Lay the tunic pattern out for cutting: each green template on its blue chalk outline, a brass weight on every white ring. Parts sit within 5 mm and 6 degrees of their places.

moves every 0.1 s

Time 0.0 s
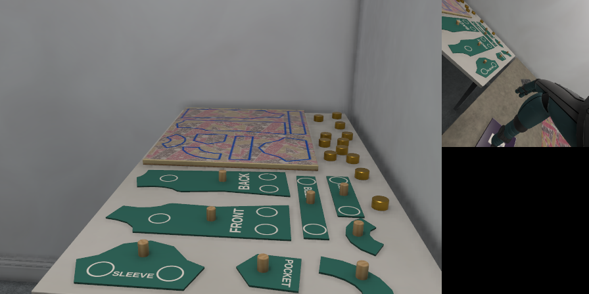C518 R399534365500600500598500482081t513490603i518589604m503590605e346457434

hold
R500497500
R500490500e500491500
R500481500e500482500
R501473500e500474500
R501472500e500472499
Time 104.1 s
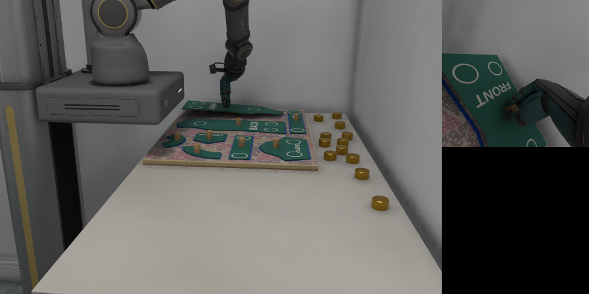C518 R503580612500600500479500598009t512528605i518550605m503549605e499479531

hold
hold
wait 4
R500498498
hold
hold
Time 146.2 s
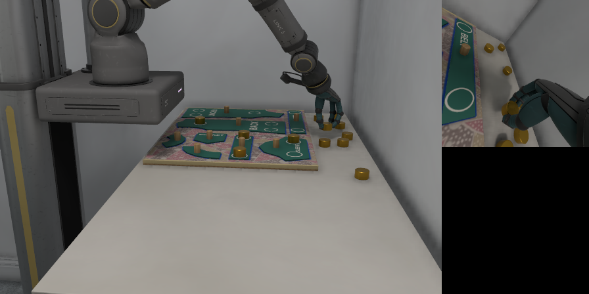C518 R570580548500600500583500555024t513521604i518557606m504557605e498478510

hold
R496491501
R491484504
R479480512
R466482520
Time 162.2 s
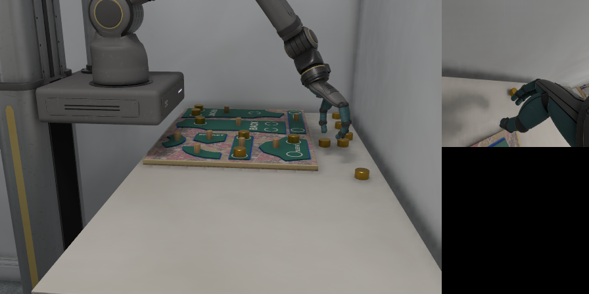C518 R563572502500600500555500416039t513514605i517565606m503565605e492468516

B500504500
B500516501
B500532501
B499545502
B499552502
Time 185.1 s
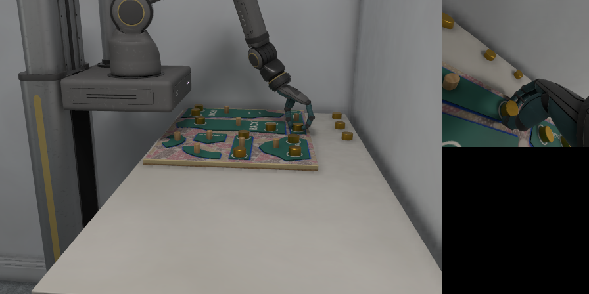C518 R553583559500600500589500455032t512518605i518563605m503561605e494466559

hold
hold
R500492499
R500484499
R502476499
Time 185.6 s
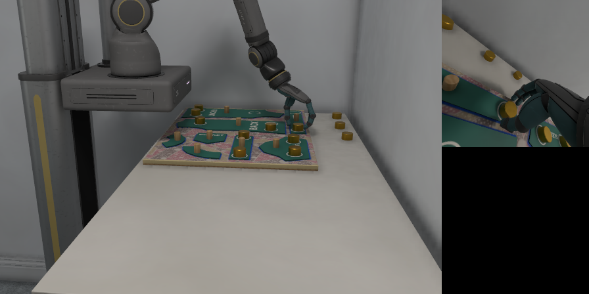C518 R553581559500600500589500455038t512514605i518565605m503565605e493465559

R506474498
R517479494
R530486490
R545492486
R556498483
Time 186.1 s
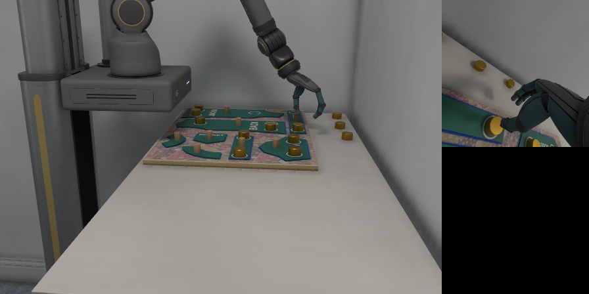C518 R560574557500600500589500455038t512514605i518565605m503565605e491463559

R561506482
R561513482
R551518484
R539519488
R524515492
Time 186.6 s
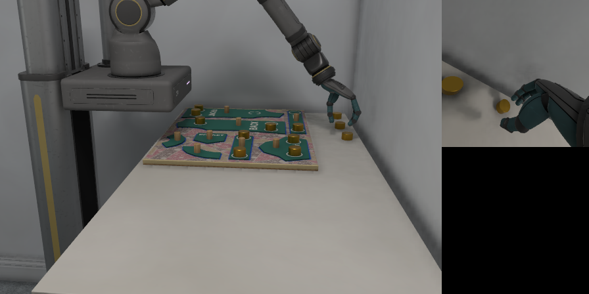C518 R582579551499600500589501455038t512514605i518565605m503565605e501477553

R512510496
hold
hold
hold
hold
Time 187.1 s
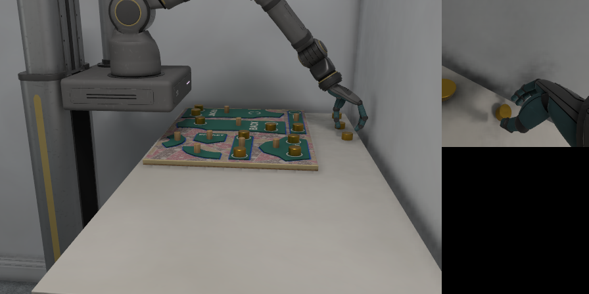C518 R585581550500600500589500455038t512514605i518565605m503565605e503481552

R500504499
R500509499
R501513499
R501515499t500504500i500497500m500497500
R500513499t500506500i500495500m500495500
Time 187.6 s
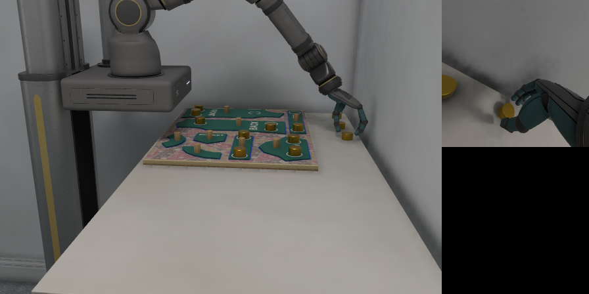C518 R585585550500600500589500455037t512515605i518564605m503565605e504483552

R500509499t500506500i500495500
Rt500505500i500495500m500495500
R500502499t501500500i500495500m500495500
Rt500499500i500497500m500495500
Ri500500499m500495500
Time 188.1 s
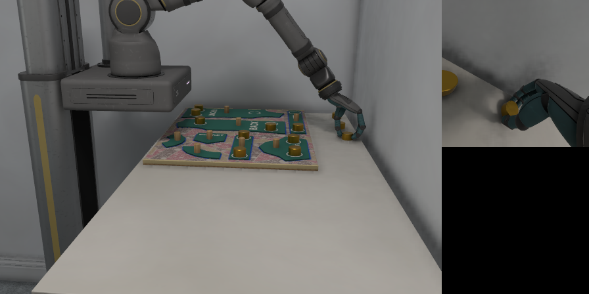C518 R585587549500600500589500455026t513518605i518558606m503557605e505485553

R500499500i500501500m500497500
R500497500t500506499i500496500m501500500
R500491500t501511498i500493499m501499499
R500485499t501508499i500495499
R500480499i500495499
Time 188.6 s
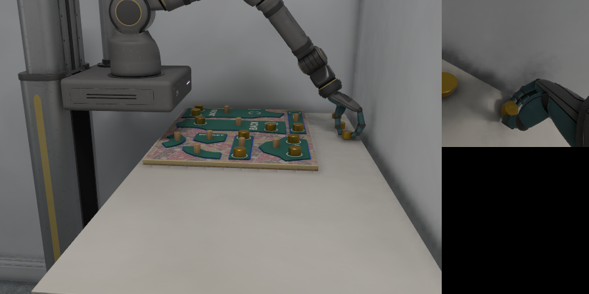C518 R585585549500600500590500455024t513520605i518557606m504556606e504484552

R499479499t501508499m500497499
R499483500t501510498i499494499
Rt501511497i499493498
Rt501512497i499492498m500496499
Ri499491497m500496498
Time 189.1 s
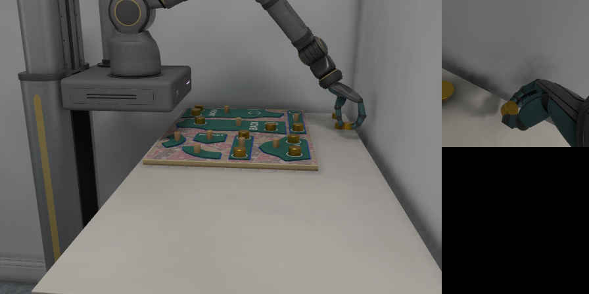C518 R585580549500600500589500455024t513520605i518557606m504556605e503480551

hold
hold
R496491502500499500500
R490483505500498500500
R476479513500495500500
